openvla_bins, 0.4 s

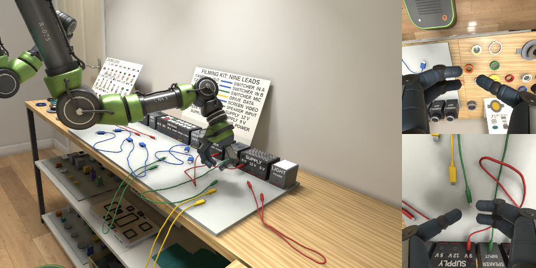R 47 106 877, -7 94 33, -78 -26 57, 20, tips 0 -19 129, 12 18 131, -12 18 130. L -606 -257 1269, -8 94 32, -55 -31 77, 20, tips 0 19 130, 12 -18 131, -12 -18 131. Base. Camera 447, 7 -94 -33

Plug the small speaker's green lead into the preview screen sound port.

122 151 131 129 111 122 41 128 128 128 128 128 128 128 128 128 128 128 128 128 128 128 42 128 128 128 128 128 128 128 128 128 128 128 128
